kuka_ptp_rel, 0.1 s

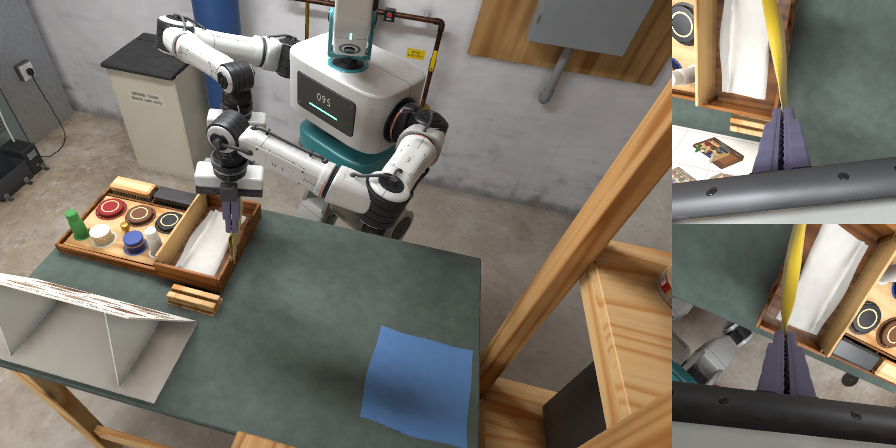R joints 108 26 -87 113 -75 96 38, 369 -71 186, 7 -4 -100, 76 -65 7, 3. L joints 98 23 -80 87 97 -98 -66, 491 69 187, 4 -9 -100, -76 65 -9, 3. Torso joints 343. Base. Camera 822 658 898, -52 -45 -73, -70 71 7

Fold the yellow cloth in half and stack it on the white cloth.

R: PTP_REL {A1 0.21, A2 0.36, A3 -0.53, A4 -0.17, A5 -0.60, A6 0.50, A7 0.48}
R: GRIP(3.8)
L: PTP_REL {A1 -0.23, A2 -1.07, A3 0.13, A4 -1.41, A5 -0.83, A6 1.06, A7 -1.46}
L: GRIP(3.8)
